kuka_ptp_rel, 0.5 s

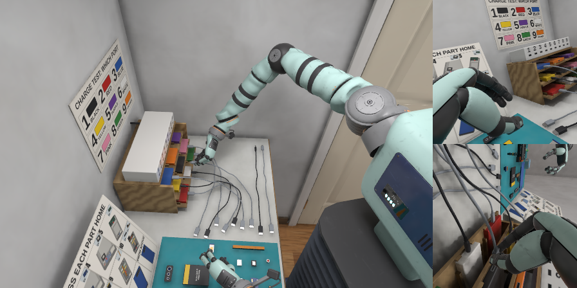R joints 62 86 -116 83 -122 -42 168, 447 -481 103, 70 -12 -71, 18 98 1, 1, tips 13 29 105, 13 49 106, 6 37 56. L joints 44 28 -66 92 12 -14 80, 450 -99 142, 3 -72 -69, -78 42 -47, 26, tips 13 -20 104, 18 -58 105, 4 -58 105. Torso joints 322. Base. Camera 509 192 875, -14 -69 -71, -98 19 0

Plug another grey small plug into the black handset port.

R: PTP_REL {A1 -0.50, A2 -3.43, A3 0.36, A4 -4.15, A5 0.46, A6 -0.69, A7 1.50}
R: GRIP(0.0)
R: SET_thumb({thumb_x -0.9, thumb_y -2.1, thumb_z 0.7})
R: SET_index({index_x -0.3, index_y 1.2, index_z 0.5})
R: SET_middle({middle_x -0.4, middle_y 0.1, middle_z 0.4})
L: GRIP(26.1)
